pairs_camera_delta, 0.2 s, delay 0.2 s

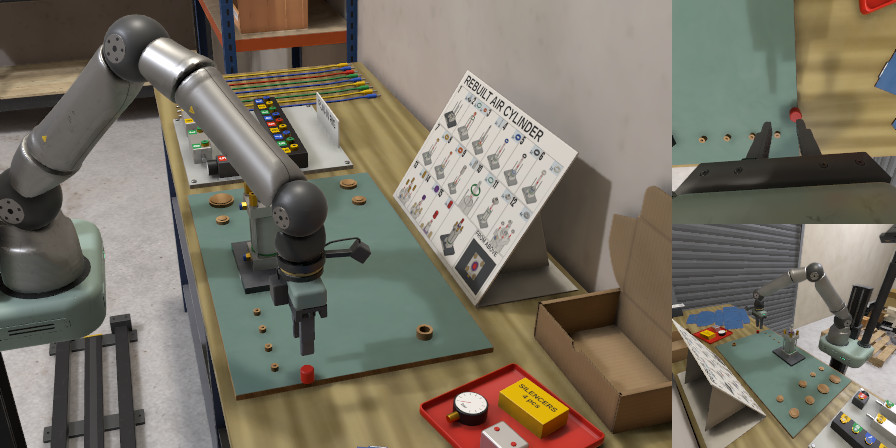R -49 173 1188, 0 87 49, 28 48 -84, 34. Base. Camera 1667, -1 -87 -49

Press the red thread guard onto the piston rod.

position x=+4 y=+25 z=-8 rotation rx=-0.2 ry=+0.2 rz=-0.2
